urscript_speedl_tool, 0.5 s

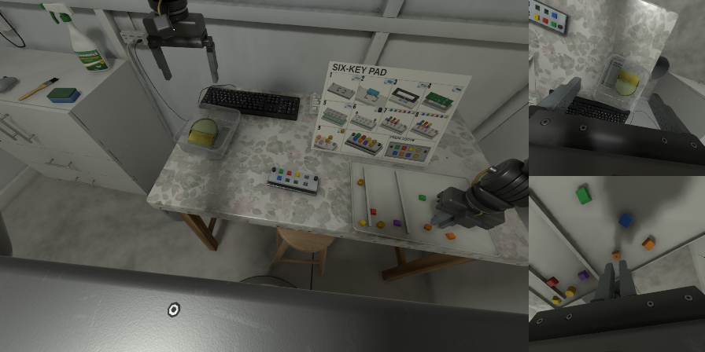R 487 542 209, 0 100 0, 86 0 -51, 9. L -181 277 487, 0 100 0, -100 0 10, 110. Base. Camera 602, 0 83 56, 100 0 0

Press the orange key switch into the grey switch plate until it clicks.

speedl(in_tool([0.000, -0.002, 0.023, 0.00, 0.00, 0.00]), a=5) # right
rq_move(232) # right
speedl(in_tool([0.000, 0.000, 0.000, 0.00, 0.00, 0.00]), a=5) # left
rq_move(0) # left
set_base([0.000, 0.000, 0.000])
